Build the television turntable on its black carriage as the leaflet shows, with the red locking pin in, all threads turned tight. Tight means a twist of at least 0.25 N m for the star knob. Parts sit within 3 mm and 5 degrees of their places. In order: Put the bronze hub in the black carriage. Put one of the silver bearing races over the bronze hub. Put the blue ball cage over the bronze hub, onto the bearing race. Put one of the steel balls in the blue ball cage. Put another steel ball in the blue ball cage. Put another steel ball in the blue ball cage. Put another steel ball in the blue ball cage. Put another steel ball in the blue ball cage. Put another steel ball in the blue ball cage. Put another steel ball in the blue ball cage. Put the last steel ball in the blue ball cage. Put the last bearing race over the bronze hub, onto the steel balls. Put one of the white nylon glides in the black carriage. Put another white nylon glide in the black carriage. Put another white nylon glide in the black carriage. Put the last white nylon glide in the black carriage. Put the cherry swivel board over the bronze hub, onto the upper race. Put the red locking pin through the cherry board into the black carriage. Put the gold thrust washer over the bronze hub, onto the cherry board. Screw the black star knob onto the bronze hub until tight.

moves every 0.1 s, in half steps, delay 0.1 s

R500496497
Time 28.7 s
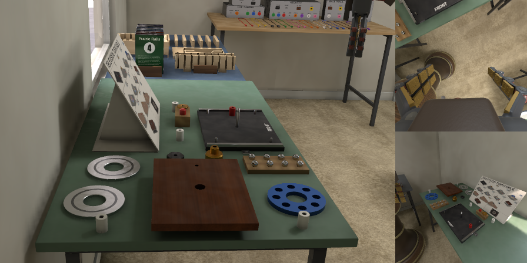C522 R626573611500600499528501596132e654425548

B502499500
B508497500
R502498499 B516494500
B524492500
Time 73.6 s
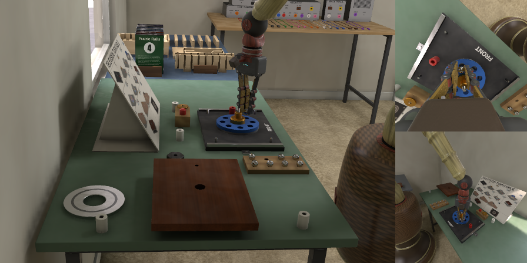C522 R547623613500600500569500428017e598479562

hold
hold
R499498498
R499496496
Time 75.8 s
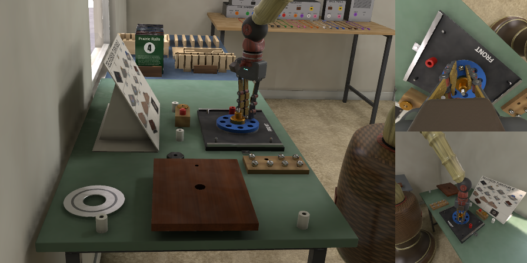C522 R547626613500600500569500428023e597480563

R524464476501492502500
R535480454500488500500
R536492435499486498505
R520500414499482498500
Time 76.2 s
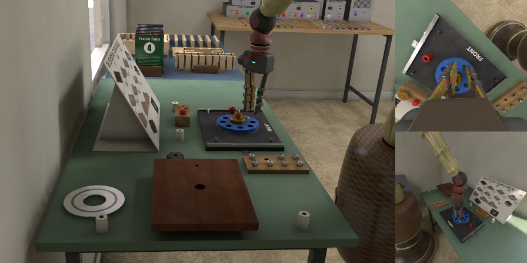C522 R552620606500600501574501432023e603475558

R500502399500480500500
R488502394500480500500
R482502394500482500500
R481504395497482500500
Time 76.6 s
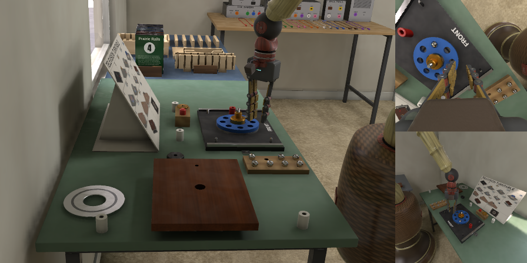C522 R552621586500600501582501443028e605471548

R481506395497480500500
R482504397497480500500
R481504395498482501500
R482504397498482501500
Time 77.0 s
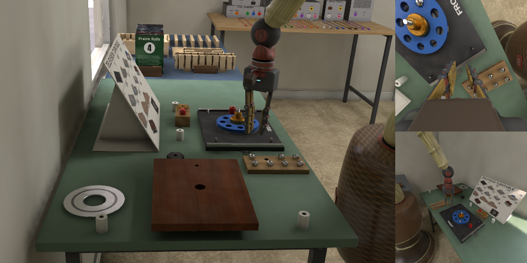C522 R548622564501600501589500455028e604470538

R482504402498482501500
R484502421496486501500
R490502445496490501500
R495500473497494500500
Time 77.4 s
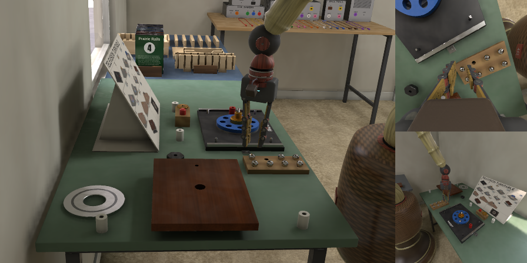C522 R544624546500600501594500465028e603469530

hold
hold
hold
hold
